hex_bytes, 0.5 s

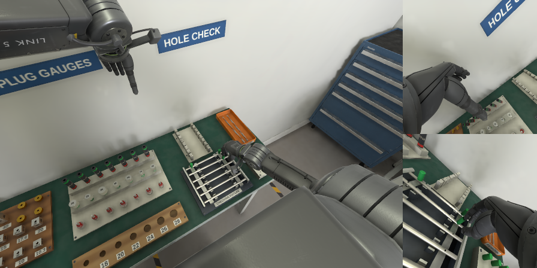R 112 665 405, -8 99 13, -49 -16 86, 15, tips 12 25 105, 20 53 105, 5 53 105, -8 34 55, -18 33 50. L -188 279 402, 0 100 0, 48 0 -88, 81, tips 13 10 103, 18 -89 104, 3 -90 105, -11 -90 102, -24 -88 86. Base. Head -29 52. Camera 1557, 0 78 62, 100 0 0

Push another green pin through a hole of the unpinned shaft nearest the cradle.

80580081A800800800CE38008008008038058018008008008008008008008008007FE7FE801800800800000800800800800800800800800800800800800800800800800800800800800
